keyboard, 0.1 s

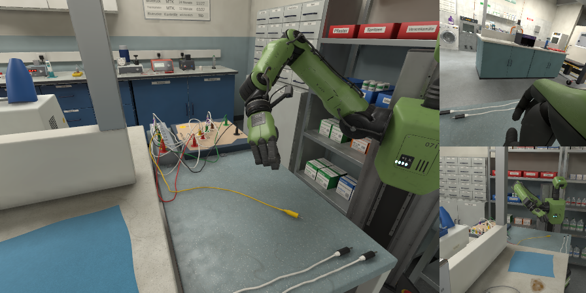R 136 277 443, 31 91 -28, -31 -18 -93, 6, tips 18 32 106, 18 62 108, 7 43 75, -10 40 66. Base. Camera 411, 0 45 89, 100 -1 0

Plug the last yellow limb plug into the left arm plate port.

> d3 f8 e1 l2
